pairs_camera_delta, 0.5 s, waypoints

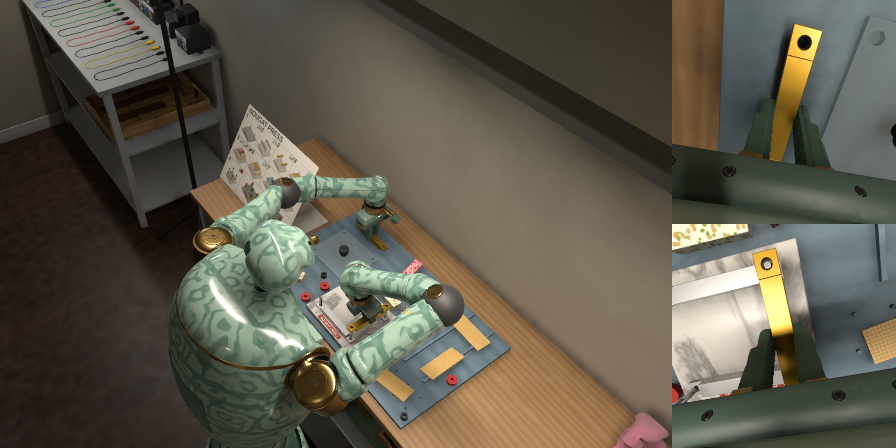R 91 258 1701, 19 57 80, 59 58 -55, 19. L 119 37 2020, -2 70 71, -80 41 -43, 19. Base. Camera 2354, 2 -70 -71

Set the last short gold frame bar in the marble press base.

R: position x=+0 y=+19 z=+19 grip=-8 | L: position x=+0 y=+0 z=+0 rotation rx=+0.0 ry=+0.0 rz=-0.1 grip=-9 | base forward=+0 left=+0 turn_left=+0.0
